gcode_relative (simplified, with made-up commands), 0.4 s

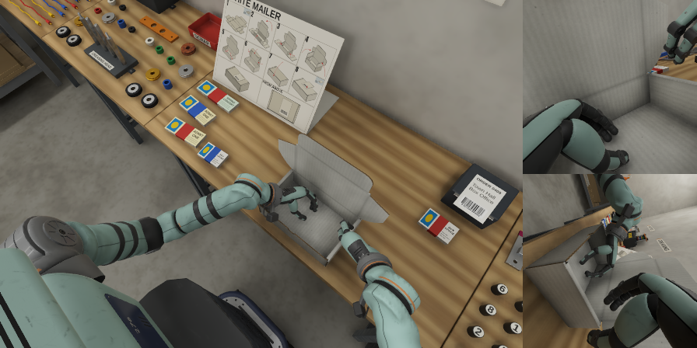R 498 -112 950, 53 8 -84, 13 98 17, 39, tips 13 14 104, 18 65 105, 4 65 105. L 501 28 868, 3 -57 -82, -99 8 -9, 23, tips 12 -21 105, 17 -57 105, 3 -56 105. Base. Camera 238 -137 1678, 29 38 -88, 69 -72 -8

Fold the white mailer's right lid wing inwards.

T1 G91 G1 X2.8 Y-15.5 Z1.7 A10.2 B11.1 C-4.5 S39.0
T2 G91 G1 X0.0 Y-0.3 Z0.0 A0.0 B0.0 C0.0 S23.9
